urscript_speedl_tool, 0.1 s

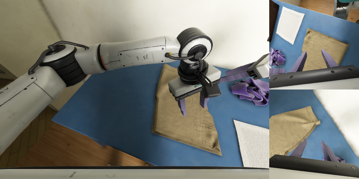R 443 355 364, -23 86 45, 82 -8 57, 64. L 225 355 190, 39 92 -10, -90 35 -25, 66. Base. Head 0 52. Camera 478, 0 78 62, 100 0 0

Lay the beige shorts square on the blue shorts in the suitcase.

speedl(in_tool([-0.024, -0.083, 0.021, 0.17, -0.21, -0.32]), a=5) # right
rq_move(121) # right
speedl(in_tool([-0.106, 0.032, 0.010, -0.10, -0.16, -0.64]), a=5) # left
rq_move(119) # left
set_base([0.000, 0.000, 0.00])
set_head([0.00, 0.00])
